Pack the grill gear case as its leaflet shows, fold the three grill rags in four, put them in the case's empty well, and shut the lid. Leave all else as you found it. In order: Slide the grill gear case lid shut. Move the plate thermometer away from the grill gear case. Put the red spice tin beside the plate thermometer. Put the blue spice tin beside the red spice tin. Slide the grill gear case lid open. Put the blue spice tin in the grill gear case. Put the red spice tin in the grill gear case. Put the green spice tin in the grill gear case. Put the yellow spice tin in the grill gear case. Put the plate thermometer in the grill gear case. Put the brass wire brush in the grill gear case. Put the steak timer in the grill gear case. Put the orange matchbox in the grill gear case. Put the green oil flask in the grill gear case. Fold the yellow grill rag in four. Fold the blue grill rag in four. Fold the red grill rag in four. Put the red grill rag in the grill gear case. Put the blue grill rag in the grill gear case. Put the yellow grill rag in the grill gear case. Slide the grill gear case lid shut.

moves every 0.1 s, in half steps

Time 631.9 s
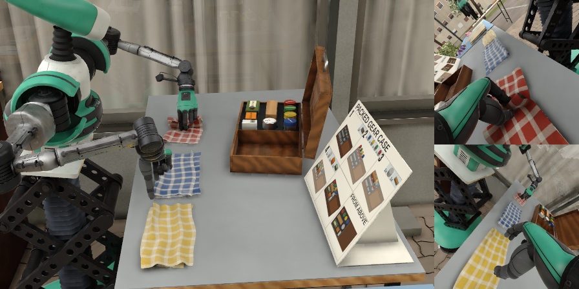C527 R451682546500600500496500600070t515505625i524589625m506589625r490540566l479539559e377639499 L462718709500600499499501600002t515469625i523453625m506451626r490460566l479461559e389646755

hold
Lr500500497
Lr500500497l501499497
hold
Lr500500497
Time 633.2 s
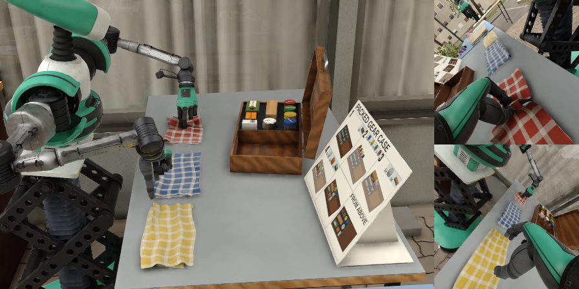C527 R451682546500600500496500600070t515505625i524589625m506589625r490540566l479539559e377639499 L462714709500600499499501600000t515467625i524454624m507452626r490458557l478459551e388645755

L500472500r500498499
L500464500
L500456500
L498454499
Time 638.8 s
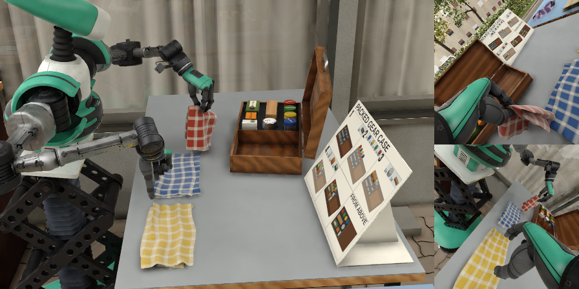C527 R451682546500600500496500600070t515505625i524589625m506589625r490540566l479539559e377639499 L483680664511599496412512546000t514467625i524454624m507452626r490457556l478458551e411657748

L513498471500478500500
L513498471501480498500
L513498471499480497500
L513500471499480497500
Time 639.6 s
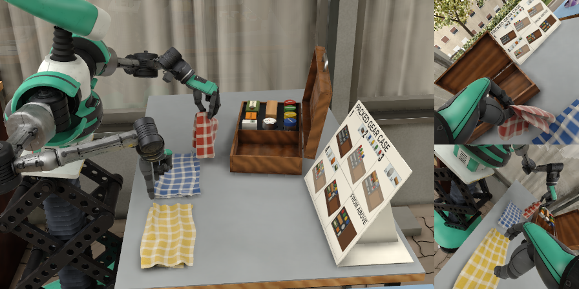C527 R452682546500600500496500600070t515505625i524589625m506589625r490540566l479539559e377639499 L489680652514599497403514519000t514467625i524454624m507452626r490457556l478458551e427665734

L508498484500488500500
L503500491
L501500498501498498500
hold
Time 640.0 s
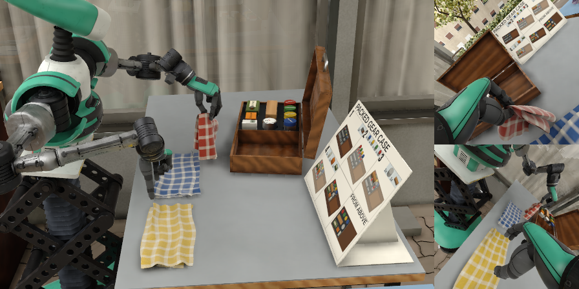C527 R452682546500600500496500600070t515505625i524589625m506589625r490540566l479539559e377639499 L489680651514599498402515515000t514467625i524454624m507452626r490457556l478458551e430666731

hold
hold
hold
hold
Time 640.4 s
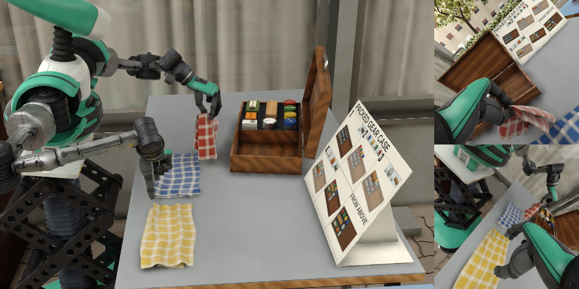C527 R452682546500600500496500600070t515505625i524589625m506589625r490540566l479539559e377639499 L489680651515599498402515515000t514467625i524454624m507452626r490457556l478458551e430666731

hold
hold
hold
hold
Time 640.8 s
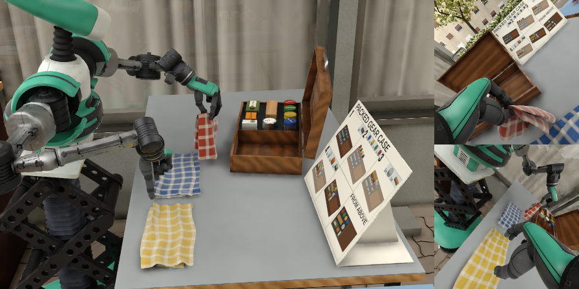C527 R452682546500600500496500600070t515505625i524589625m506589625r490540566l479539559e377639499 L489680651515599498402515515000t514467625i524454624m507452626r490457556l478458551e430666731

hold
hold
L512506502499500502500
L525512503
L534518506500498504500
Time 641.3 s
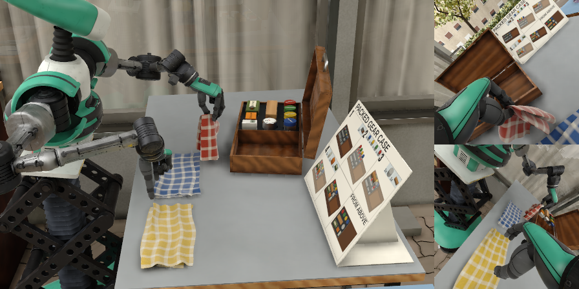C527 R451682546500600500496500600070t515505625i524589625m506589625r490540566l479539559e377639499 L493682651513599498402514515000t514467625i524454624m507452626r490457556l478458551e430666731

L538520507
L540520506500498504500
L540520506
L539518504499498502500
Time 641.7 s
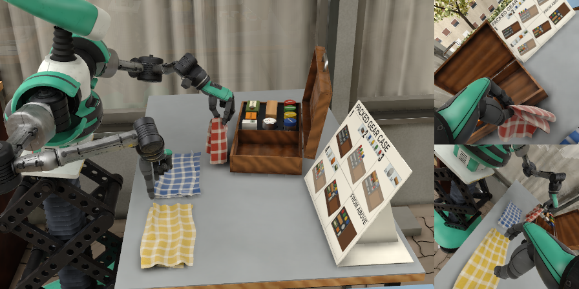C527 R452682546500600500496500600070t515505625i524589625m506589625r490540566l479539559e377639499 L501686653510599498402511514000t514467625i524454624m507452626r490457556l478458551e432667729

L540518502499498502500
L539514497499500502500e514496486
L539512497
L538510495502500501500
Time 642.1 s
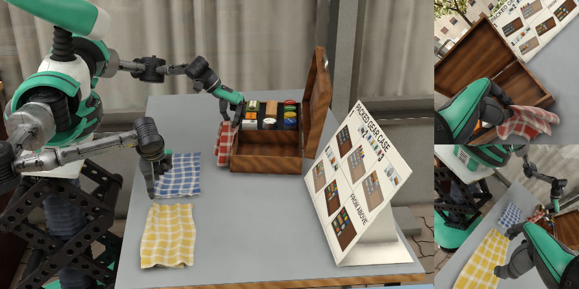C527 R452682546500600500496500600070t515505625i524589625m506589625r490540566l479539559e377639499 L509689652509600498401509514000t514467625i524454624m507452626r490457556l478458551e434667726

L538514495501500503500
L538512495
L538512495499500502500
L536512496
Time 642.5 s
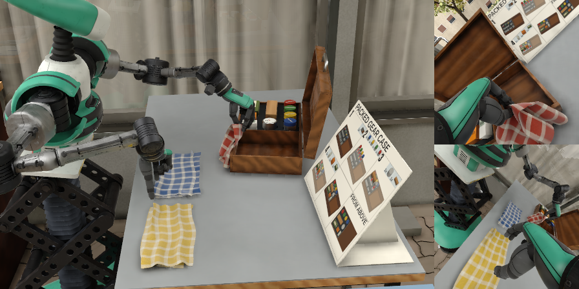C527 R452682546500600500496500600070t515505625i524589625m506589625r490540566l479539559e377639499 L517692651507600499401507514000t514467625i524454624m507452626r490457556l478458551e438667721

L534514495
L531516497499500502500
L529518496
L529518496
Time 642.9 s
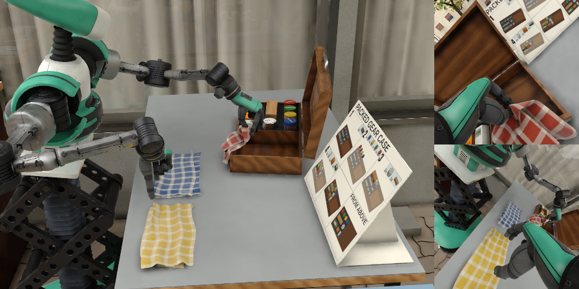C527 R452682546500600500496500600070t515505625i524589625m506589625r490540566l479539559e377639499 L523696650505600499401505514000t514467625i524454624m507452626r490457556l478458551e440668717

L527518495502500501500
L527518495
L527518497501498503500
L529518498
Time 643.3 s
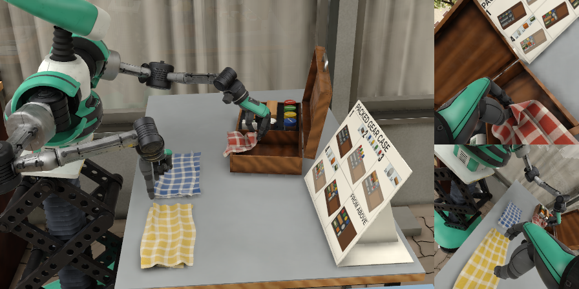C527 R451682546500600500496500600070t515505625i524589625m506589625r490540566l479539559e377639499 L529699650503600499401503513000t514467625i524454624m507452626r490457556l478458551e442668712

L529518498
L525520496500500500500
L520518497
L520516497499500502500
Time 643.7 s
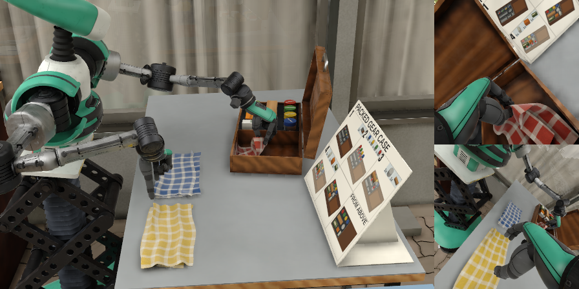C527 R452682546500600500496500600070t515505625i524589625m506589625r490540566l479539559e377639499 L534704649503600499401503513000t514467625i524454624m507452626r490457556l478458551e444668708

L520516497
L520518497
L518518498502500501500
L518518498
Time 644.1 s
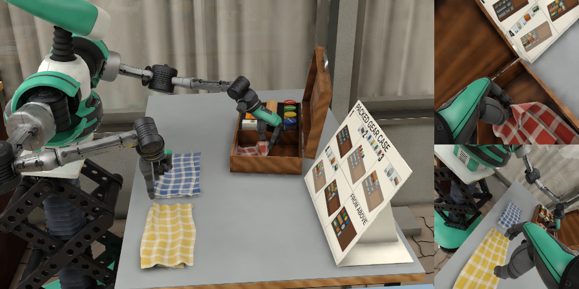C527 R452682546500600500496500600070t515505625i524589625m506589625r490540566l479539559e377639499 L538707648501600500401501513000t514467625i524454624m507452626r490457556l478458551e446668704

L520518499499500502500
L520518497
L520516497
L517516495500500500500
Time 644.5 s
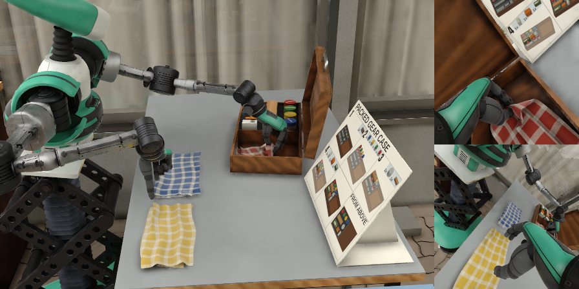C527 R452682546500600500496500600070t515505625i524589625m506589625r490540566l479539559e377639499 L542711648500600499401500513000t514467625i524454624m507452626r490457556l478458551e447668700

L515514499502500501500
L509508499
hold
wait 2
L500496500
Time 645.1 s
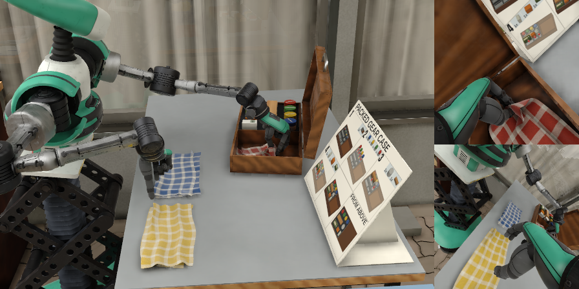C527 R451682546500600500496500600070t515505625i524589625m506589625r490540566l479539559e377639499 L544713648500600500401500513000t514467625i524454624m507452626r490457556l478458551e448667697

L500492500t502491497i500498500m499499498r500501502l500501501
L500490500t501505499i502484502m500484500r500501504l501501503
L500490500t501515500i500472501m500477500r500504507l501502507
Lt501519501i500476501m499474500r500502508l500501505
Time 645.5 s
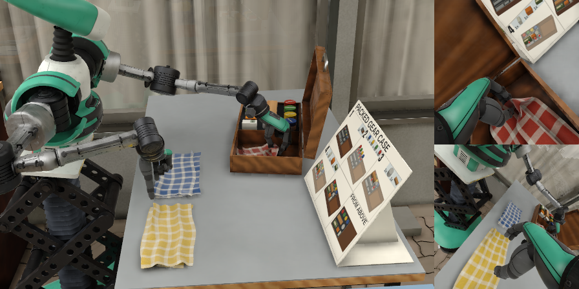C527 R452682546500600500496500600070t515505625i524589625m506589625r490540566l479539559e377639499 L544711647500600500401500513015t515470624i525441626m507439626r490459560l479460554e448667697

Lt500513501i499483500m499484500l500501503
Ll500500502
hold
Lr500500501l500500502
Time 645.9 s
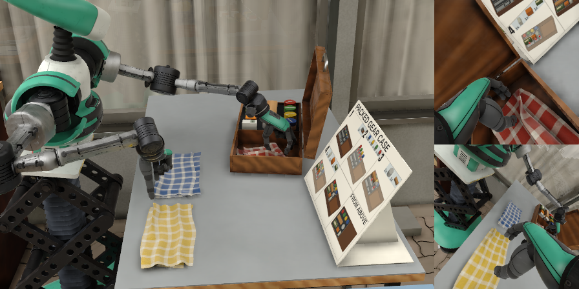C527 R452682546500600500496500600070t515505625i524589625m506589625r490540566l479539559e377639499 L544711647500600500401500513044t515483625i524424626m506424625r490460565l478461558e448667697

hold
hold
Ll501500501
hold
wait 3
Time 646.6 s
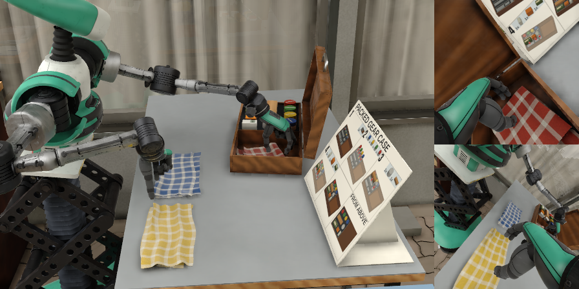C527 R452682546500600500496500600070t515505625i524589625m506589625r490540566l479539559e377639499 L544711647500600500401500513045t515483625i524424626m506424625r490460566l479461560e448667697

hold
L498484499e500490506
L497470501499500497500e501486513
L497456503500500496500
L494456504500500496500t500501500i500498500m500498500
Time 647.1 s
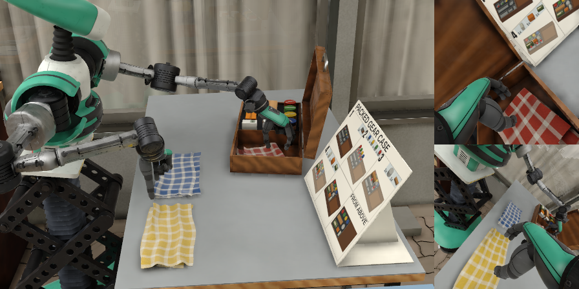C527 R452682546500600500496500600070t515505625i524589625m506589625r490540566l479539559e377639499 L544706648501600500401501513045t515483625i524424626m506424625r490460566l479461560e448665699

L488454504499502497500t500502500
L479456509499506497500
L465456515499510497500t500506500i500495500m500495500
L451460523500512500500t500502500i500499500m500499500
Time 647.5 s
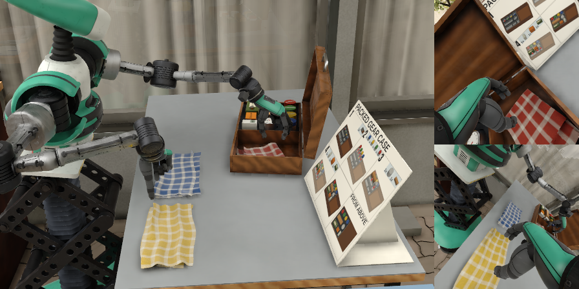C527 R452682546500600500496500600070t515505625i524589625m506589625r490540566l479539559e377639499 L539697649504600499402504517050t515485625i524421626m506421626r490460566l479461560e447664706

L447464523499514502500t500506500i500494500m500494500
L450470520499512502500t500501500i500498500m500498500
L462476516499510502500t500507500i500493500m500493500
L472484511501508503500t500507500i500494500m500494500
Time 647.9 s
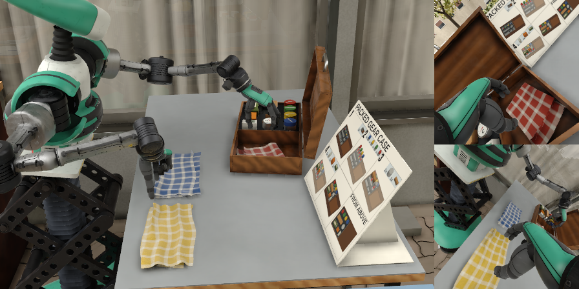C527 R451682546500600500496500600070t515505625i524589625m506589625r490540566l479539559e377639499 L530690653504600499403504525059t515490625i524416626m506416626r490460566l479461560e442664715

L485490505
L495496502500502500500
hold
hold
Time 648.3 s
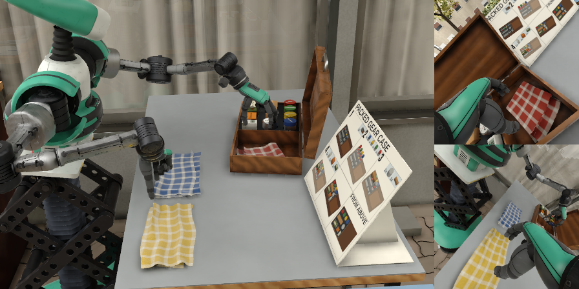C527 R452682546500600500496500600070t515505625i524589625m506589625r490540566l479539559e377639499 L528689654504600499404504527070t515496625i524411626m506411626r490460566l479461560e442664717

hold
L491498497500504500500
L480498491500510500500
L468500488500516500500
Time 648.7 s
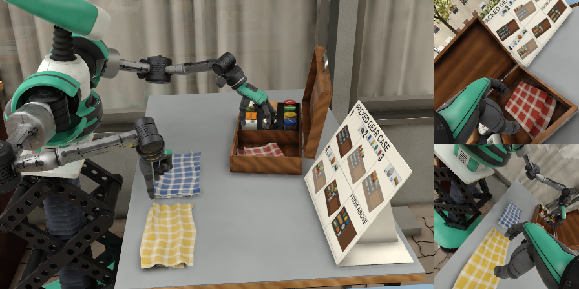C527 R452682546500600500496500600070t515505625i524589625m506589625r490540566l479539559e377639499 L525689653504600499405504532070t515496625i524411626m506411626r490460566l479461560e441664718

L459498485499522502500e488498521
L449498481499528502500
L444498477502530501500
L442498477502532501500
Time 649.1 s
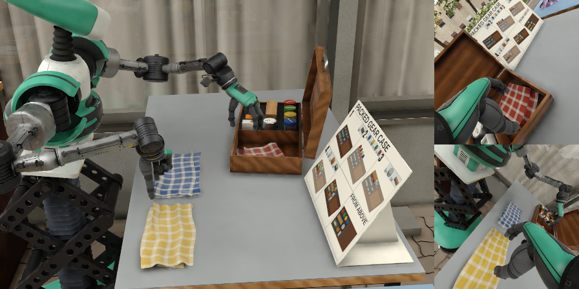C527 R452682546500600500496500600070t515505625i524589625m506589625r490540566l479539559e377639499 L515689649503600499413503549070t515496625i524411626m506411626r490460566l479461560e438665722

L441498476499532502500
L441498476499532502500
L441498476499532502500
L441498476499532502500
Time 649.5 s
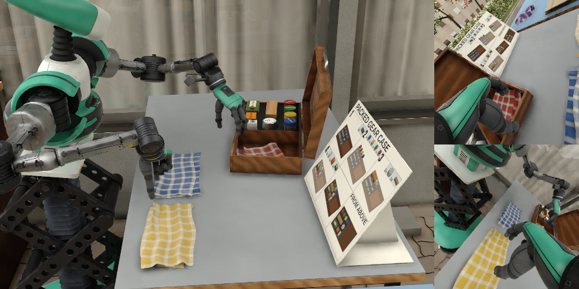C527 R451682546500600500496500600070t515505625i524589625m506589625r490540566l479539559e377639499 L502689644502600498427503568070t515496625i524411626m506411626r490460566l479461560e435666725

L442498477499532502500
L442498477499532502500
L441498476501532503500
L441498476501530503500
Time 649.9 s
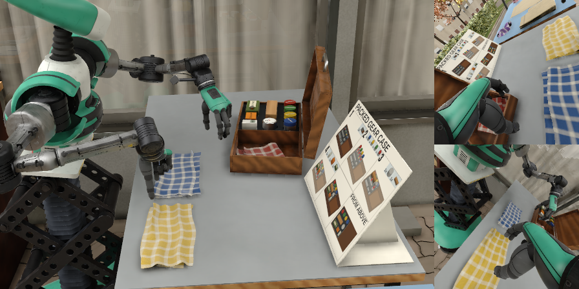C527 R452682546500600500496500600070t515505625i524589625m506589625r490540566l479539559e377639499 L490688639501600499444502583070t515496625i524411626m506411626r490460566l479461560e433667727

L441498476500530500500
L442498477500532500500
L442496477499532502500
L441498476501532503500e503498499
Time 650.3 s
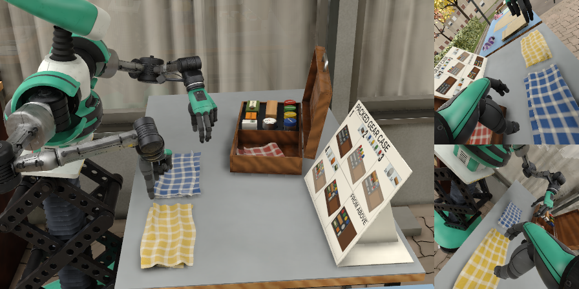C527 R451682546500600500496500600070t515505625i524589625m506589625r490540566l479539559e377639499 L478688634501600498463502593070t515496625i524411626m506411626r490460566l479461560e432668727

L441498476501532503500
L442498477499532502500
L444498477499530502500
L450498479500526500500
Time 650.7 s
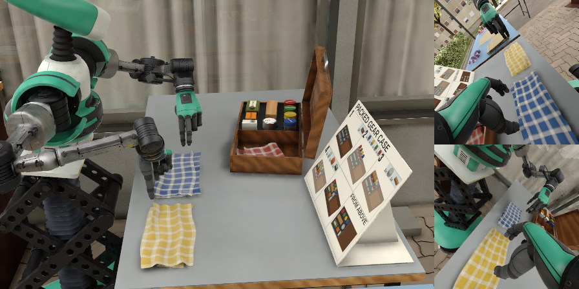C527 R451682546500600500496500600070t515505625i524589625m506589625r490540566l479539559e377639499 L467688630500600499484501599070t515496625i524411626m506411626r490460566l479461560e433668726

L458498482500522500500
L469498486499516502500
L479498492499512502500
L489500496
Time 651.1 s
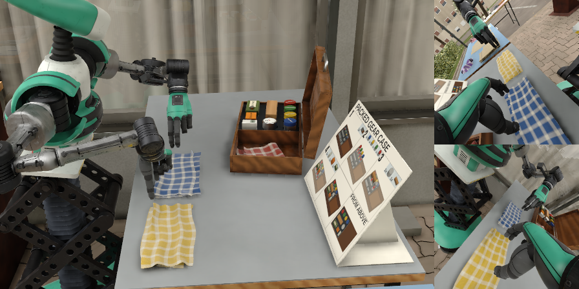C527 R452682546500600500496500600070t515505625i524589625m506589625r490540566l479539559e377639499 L461688627500600499495501600070t515496625i524411626m506411626r490460566l479461560e434669725

hold
L500500500
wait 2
L500514500
L501530498
